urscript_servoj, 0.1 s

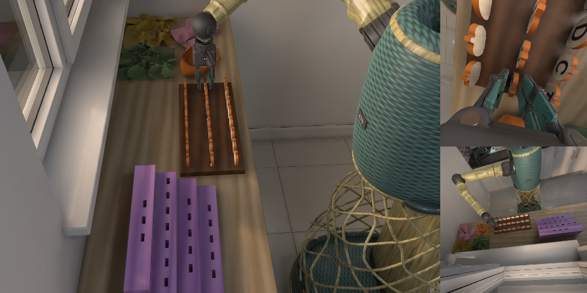R joints 139 72 22 116 -86 -66 126, 589 -491 50, -1 0 -100, 100 -2 -1, 30. Torso joints 664. Camera 669 877 1026, -7 -72 -69, -100 9 1
servoj([2.4198, 1.2523, 0.3769, 2.0271, -1.5093, -1.1445, 2.2033])
rq_move(188)
set_torso([0.664])

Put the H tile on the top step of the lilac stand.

servoj([2.4202, 1.2538, 0.3758, 2.0273, -1.5099, -1.1447, 2.2025])
rq_move(255)
